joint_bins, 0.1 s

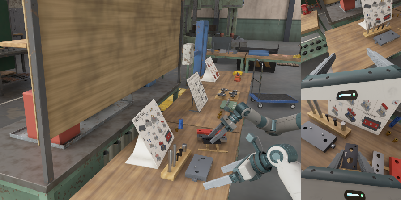R joints 35 48 -25 124 -132 83 25, 648 -290 80, 64 22 -73, 33 -94 0, 56. L joints 29 63 2 129 -107 82 18, 583 381 233, 72 -31 -62, -39 -92 1, 128. Torso joints 638. Base. Camera 571 1304 798, 27 -92 -29, -96 -29 2

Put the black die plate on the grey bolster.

133 126 126 122 139 125 113 91 128 128 128 128 128 128 128 255 128 128 128 128
